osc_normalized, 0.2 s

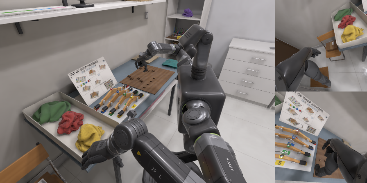R 348 -386 284, 0 0 -100, 80 -61 0, 39, tips 15 9 116, 15 84 116, 7 43 74, -10 40 66, -21 39 59. L 354 382 294, 0 0 -100, -100 0 0, 96, tips 15 12 123, 21 -106 124, 4 -106 125, -13 -107 122, -28 -104 102. Base. Camera 186 653 806, 15 -81 -57, -98 -18 0

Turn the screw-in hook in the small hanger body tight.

done
